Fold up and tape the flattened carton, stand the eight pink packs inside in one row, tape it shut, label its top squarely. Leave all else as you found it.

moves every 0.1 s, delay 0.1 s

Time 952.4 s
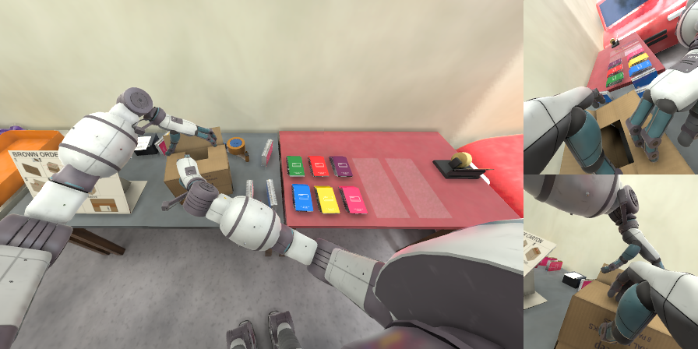C552 R420644360460582542478448582057t521519653i530596655m505598655e551652279 L425633386499600499405499468119t521537637i530347637m506347639e370600277 E486552

hold
L500501501
hold
Rm500497499 L500498501t500499502i500503502m500503502
L500482501t500495505i500506505m500506505
L499466502500498500500t500491506i500509507m500509507
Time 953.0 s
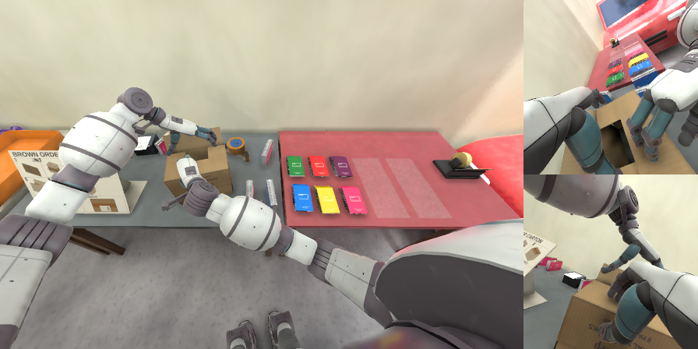C552 R420644360461582542478448582057t521519653i530596655m506597654e551652279 L425632386499600499405499468119t521537638i530349638m506348640e370600277 E486552

L493462506499492498500t500489507i500511508m500510508
L486472510496485495500i500511508m500511508
L480487513495479493500t500495503i500511507m500512507
L478499515495476493500t500497501i500511506m500512506
Rm499498501 L477507516494475493500t500497502i500512506m500512504
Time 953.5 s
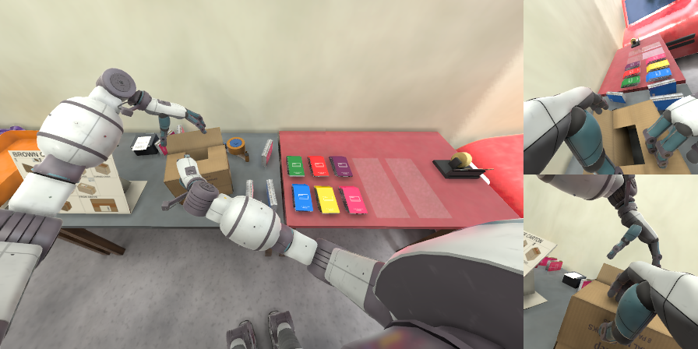C552 R420644360460582542478448582056t521519653i530596655m506596654e551652280 L419618391507600495416503446119t521524646i530364650m506364651e367595278 E486552

L478507517495475493500t500495503i500511503m500511502
L478507516495474493500t500492505i500510502m500510501
L478508515495474493500t500490504i500508500m500510500
L477507515495475493500t500489504i500508500m500511500e495502492
L477507515495475493500t500489502i500509500m500511500e495501493
